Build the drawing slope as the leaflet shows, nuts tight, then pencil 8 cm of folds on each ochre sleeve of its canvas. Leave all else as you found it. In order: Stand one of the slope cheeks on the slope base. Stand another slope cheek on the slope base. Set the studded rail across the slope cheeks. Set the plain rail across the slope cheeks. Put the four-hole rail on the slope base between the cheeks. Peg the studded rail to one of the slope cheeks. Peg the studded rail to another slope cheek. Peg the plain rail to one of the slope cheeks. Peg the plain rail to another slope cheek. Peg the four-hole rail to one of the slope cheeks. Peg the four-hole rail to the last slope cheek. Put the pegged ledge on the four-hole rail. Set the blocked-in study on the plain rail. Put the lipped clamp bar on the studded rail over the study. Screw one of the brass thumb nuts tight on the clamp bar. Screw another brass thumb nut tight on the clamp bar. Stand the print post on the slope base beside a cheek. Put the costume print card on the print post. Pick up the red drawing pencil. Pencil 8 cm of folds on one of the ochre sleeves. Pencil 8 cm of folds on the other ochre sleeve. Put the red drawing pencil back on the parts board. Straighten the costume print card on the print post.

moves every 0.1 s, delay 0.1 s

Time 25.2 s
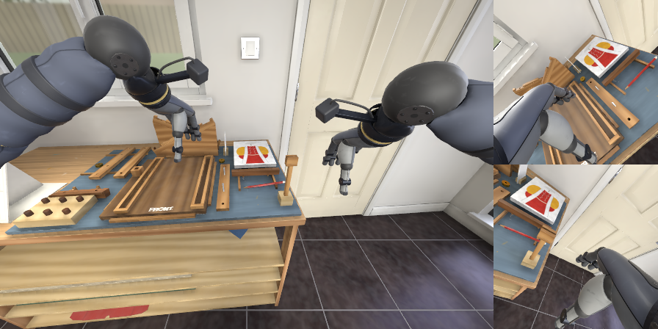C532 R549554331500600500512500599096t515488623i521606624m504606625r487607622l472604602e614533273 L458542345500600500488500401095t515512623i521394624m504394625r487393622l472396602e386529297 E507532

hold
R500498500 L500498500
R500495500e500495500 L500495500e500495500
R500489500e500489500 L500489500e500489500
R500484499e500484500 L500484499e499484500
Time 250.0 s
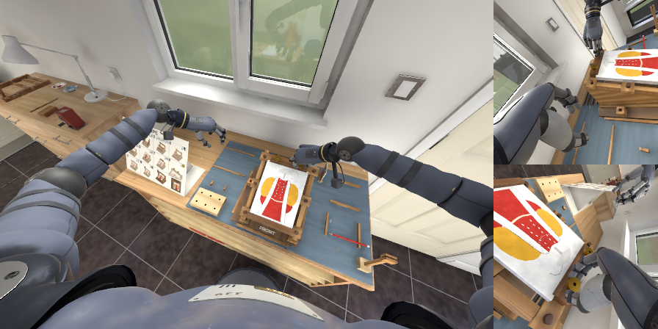C552 R551630354516591539408499540019t515530624i523563625m506564625r490543556l478542551e618575269 L463614371526596506406526479040t515481625i524426626m506425625r490460566l479461559e387579299 E506552

R500501500507537516500t502517495
R500501500507540517500t502515495i499493498m500491496
R500500501508543518500t501513496i499494498m500492497
R500500501509545519500t501512496
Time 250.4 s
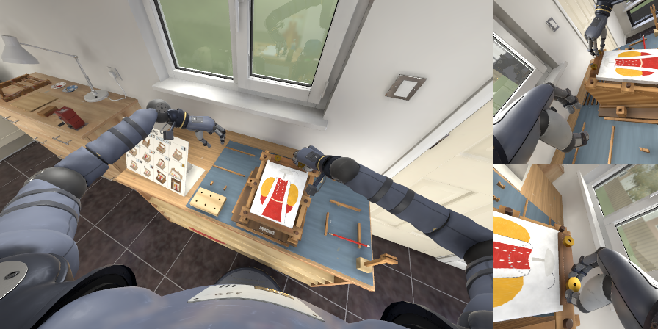C552 R551630354516591539450473583019t515529624i524563625m507564625r490543556l478542551e614592260 L463614371526596506406526479040t515481625i524426626m506425625r490460566l479461559e387579299 E506552

R500500501509547519500i499495498m499493497
R500500501508548520500i499495499
R500500500508548520500t502515496
R500500500508549519500t502518495i499494498m500492497e437536506
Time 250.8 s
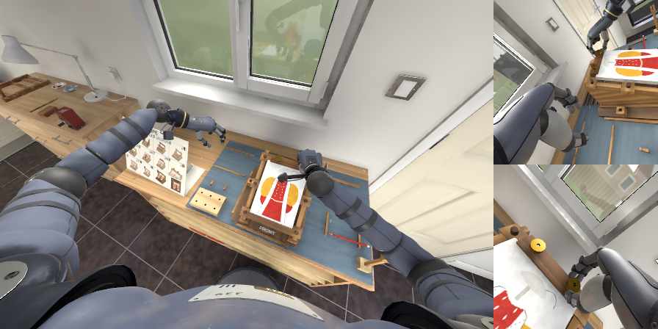C552 R552630354515591539515459590019t515529624i523563625m506564625r490543556l478542551e600609256 L463614371526596506406526479040t515481625i524426626m506425625r490460566l479461559e387579299 E506552

R499500500508549519500i499493498
R499500500508548520500m500491497e435519517
R498500500508546519500t502517495
R498500500504530512500
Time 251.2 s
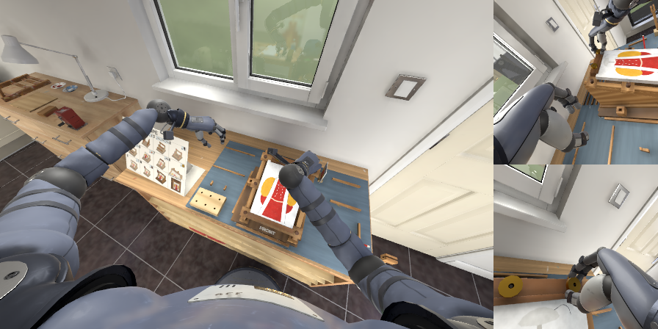C552 R552629354515590540581465548019t515529624i523563625m506564625r490543556l478542551e573621260 L463614371526596506406526479040t515481625i524426626m506425625r490460566l479461559e387578299 E506552

R498500500501511504500t501515496i499494498m500492497
Rt501514496
Ri499495498
Rt501511497i499496499m499494498
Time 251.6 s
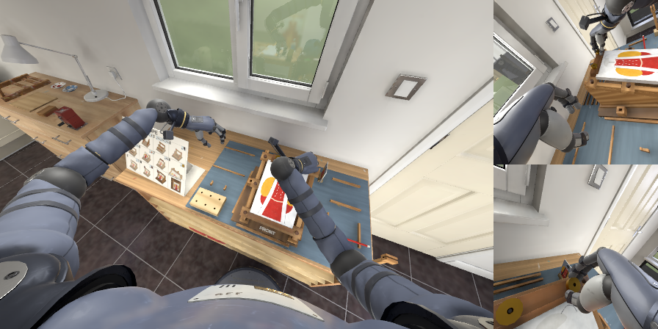C552 R552629354516590540590470531019t515529624i524563625m507564625r490543556l478542551e562622263 L463614371526596506406526479040t515481625i524426626m506425625r490460566l479461559e386579299 E506552

R499499499499499499500t500504499i500498500m500498499
R499498499499496498500t500499500i500501500m500501500
R500498499497480492500t500498500i500502500m500502500
R500499500493463484500t500497500i500503500m500503500e550493486
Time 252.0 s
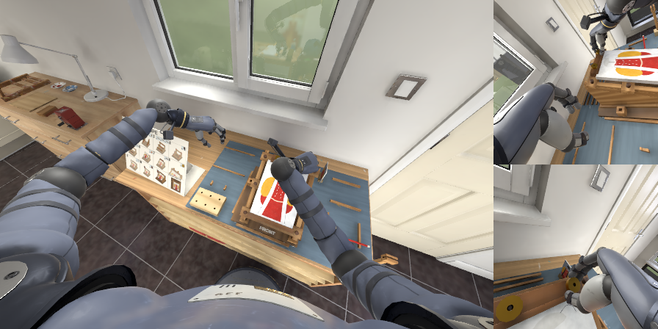C552 R552629354517590540583466544023t515527624i524564625m507566625r490543556l478542551e567622261 L463614371526596506406527479040t515481625i524426626m506425625r490460566l479461559e387578299 E506552

R501500499492454480500t500496500i500504500m500504500
R501500499491452480500t500494500i500506500m500506500r500499502l500500502
R500500499491451480500i500505500r500498506l500499504e566468492
R499500500492451480500t500497500i500504500r500499504
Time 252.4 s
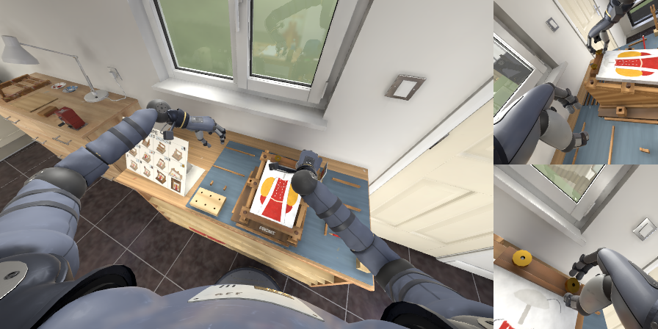C552 R551629354517590539522458588034t515522624i524570625m507572625r490542558l478542553e593613257 L463614371526596506406526479040t515481625i524426626m506425625r490460566l479461559e386579299 E506552

R499500500491451480500r500499503l501498505
R500499499491451480500r500498504
R501499499491453481500e540443514
R501500500492455482500r500499503l500500502
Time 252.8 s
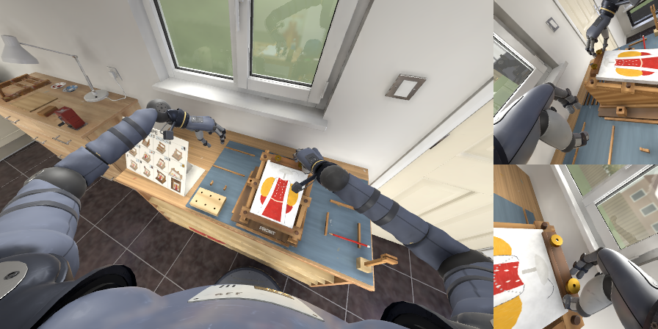C552 R551630354517590539446475581037t515521624i524572625m506573625r490539563l479539558e614592260 L463614371526596506406526479040t515481625i524426626m506425625r490460566l479461559e386579299 E506552

R501499501492458483500t500501500r500500502
R501498501493461485500
R500498500493462485500r500501501e503460526
R500499500493462484500r500501501l501499501e496461531
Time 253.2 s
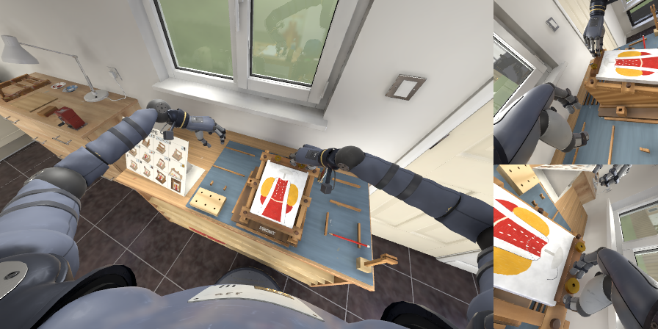C552 R551630354517590539407502536036t515521624i524572625m506573625r490540565l478540559e619573270 L463614371526596506406526479040t515481625i524426626m506425625r490460566l479461559e387579299 E506552

R501499501492460483500e489469532
R500499501491457482500
R499499500491454481500
R499499500491453480500
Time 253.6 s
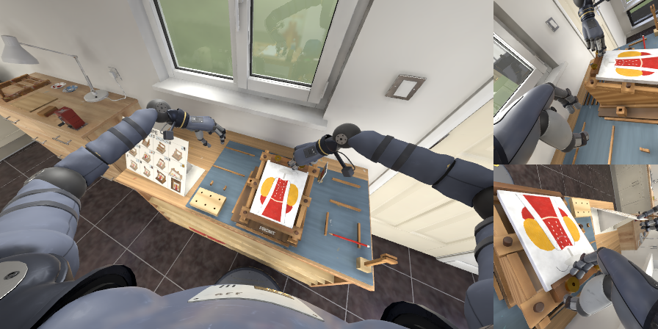C552 R552630354517590539408529473036t515522624i524572625m506573625r490540566l479539560e612564284 L463614371526596506406526479040t515481625i524426626m506425625r490460566l479461559e387579299 E506552

R499498500491452479500e467489535
R499499500491452479500
R500499500491452479500e463487531
R500499500491452478500
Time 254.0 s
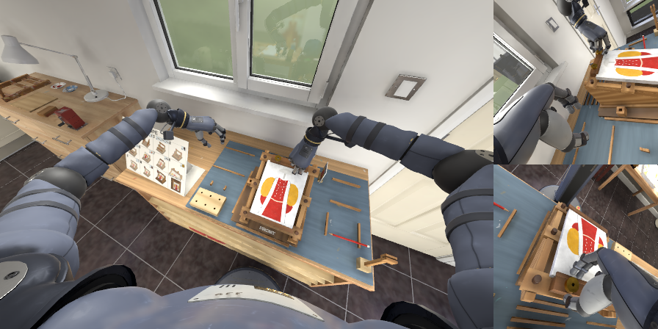C552 R552630354516590540462543418036t515522624i524572625m506573625r490540566l479539560e598560298 L463614371526596506406526479040t515481625i524426626m506425625r490460566l479461559e387579299 E506552

R499499500491452478500e463486524
R499500500491452478500e466484520
R500499501492453478500
R500499500491453478500
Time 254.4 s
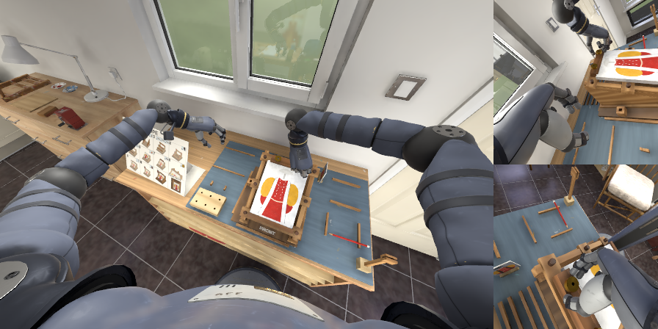C552 R552629354516590539539531413036t515522624i524572625m506573625r490540566l479539560e584553306 L463614371526596506406526479040t515481625i524426626m506425625r490460566l479461559e387579299 E506552

R500499500491453479500
R500499500494466485500e486490506
R500499500498486493500
hold
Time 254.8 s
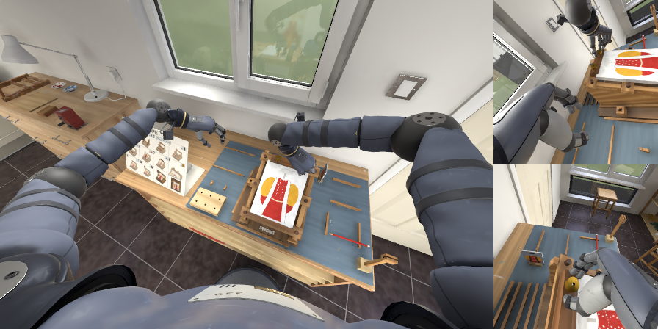C552 R552629354517590539580511441036t515522624i524572625m506573625r490540566l479539560e579550309 L463614371526596506406526479040t515481625i524426626m506425625r490460566l479461559e387579299 E506552

hold
R500501500t500501500i500499500m500498500
R500501500t500505500i500491500m500495500
Ri500496500m500495500
